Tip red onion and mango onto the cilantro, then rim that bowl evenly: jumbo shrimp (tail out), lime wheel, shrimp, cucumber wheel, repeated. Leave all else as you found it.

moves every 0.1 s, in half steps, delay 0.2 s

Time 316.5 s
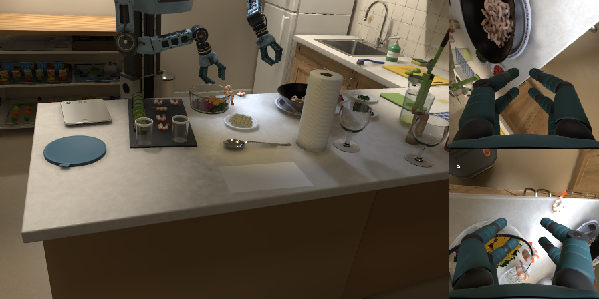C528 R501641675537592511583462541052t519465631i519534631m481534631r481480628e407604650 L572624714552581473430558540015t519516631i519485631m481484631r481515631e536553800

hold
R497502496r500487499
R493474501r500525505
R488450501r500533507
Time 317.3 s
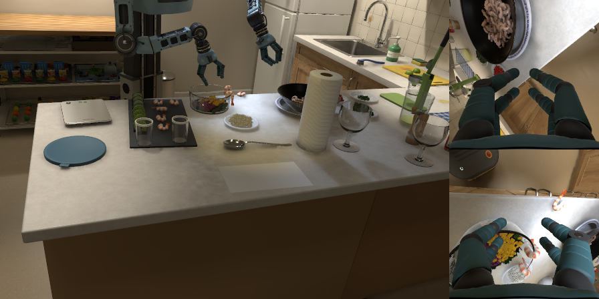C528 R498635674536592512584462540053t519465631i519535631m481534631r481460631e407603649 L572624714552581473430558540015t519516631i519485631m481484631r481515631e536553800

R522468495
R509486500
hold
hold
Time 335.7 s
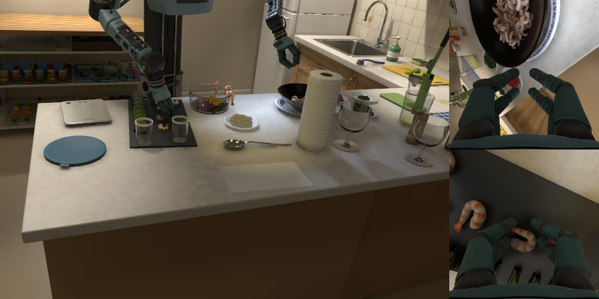C528 R454658601521597514559499419020t519481630i519517630m481529631r481470631e389565631 L593624707549581468434558547015t519516631i519485631m481484631r481515631e565553796

R505476498501496498500t500501500i500498500
R518456491499490497500t500496501i500505501m500493500r500506501
R546438487495472497500t500496501m500493500r500507501
R580430491488448496500m500492500r500509500e549500477
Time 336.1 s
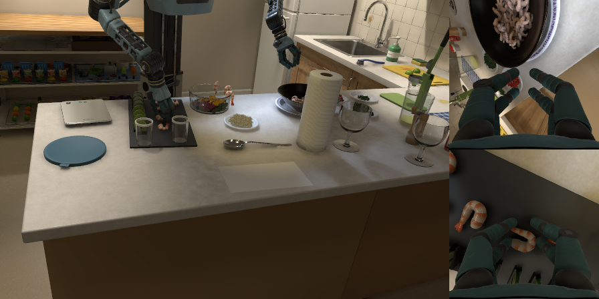C528 R455656601521597515560500420019t519482630i519517630m481528631r481472631e389564631 L593624707549581469434558547015t519516631i519485631m481484631r481515631e565553797

R607430509482424496500m500491499r500509499
R615434533479410494500m500490499r500510498
R609442563478402489500m500489498r500511498
R597450588480400486500m500488498
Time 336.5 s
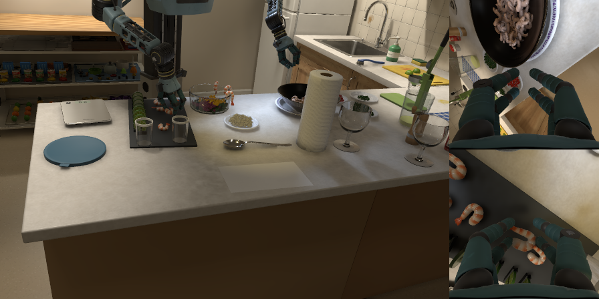C528 R468645600518597514581493442027t519478631i519522631m481527632r481473632e397564628 L593624707549581468434558547015t519516631i519485631m481484631r481515631e565553797

R581458607482398482500m500488497r500512497
R564466623485398481500m500487497r500513497
R550472634488398479500m500486497
R534478644491400478500m500486496r500514496
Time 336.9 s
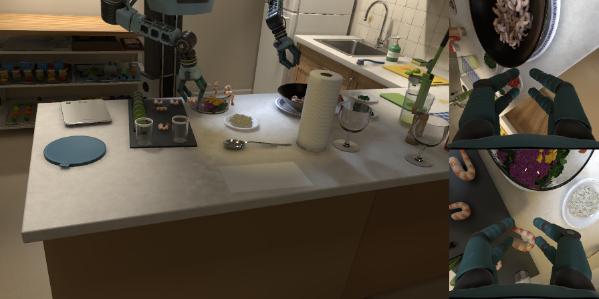C528 R484637614518598513598482498028t519478631i519522631m481526632r481474632e402566626 L593624707549581468434558547015t519516631i519485631m481484631r481515631e565553797

R517482649495402478500m500485496r500515496
R500486652498406477500
R483492652502410479500m500484495r500516495
R463498647505414480500m500483495e488504505
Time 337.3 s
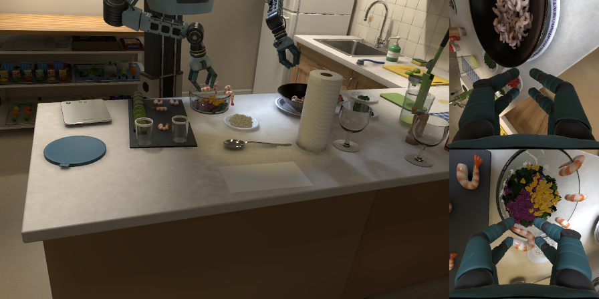C528 R490633638521596519580473553028t519478631i519522631m481526632r481474632e403567627 L593624707549581468434558547015t519516631i519485631m481484631r481515631e565553797

R452500628506426483500m500483494r500517495e484500505
R448504601508442488500m500482494
R455506569506462492500m500481494r500518494
R470504539504478496500m500481494
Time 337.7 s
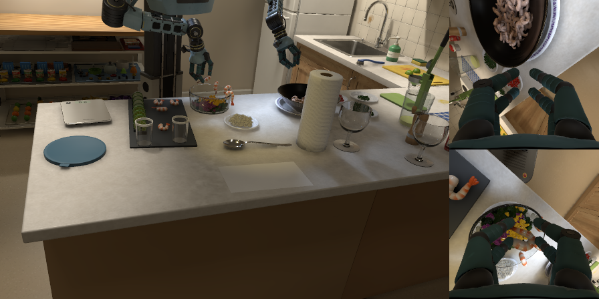C528 R485632662520594530543465583028t519478631i519522631m481526632r481475632e400568628 L593624707549581468434558547015t519516631i519485631m481484631r481515631e565553797

R482502518m500480493r500519494
hold
Rm500479493r500520493
hold
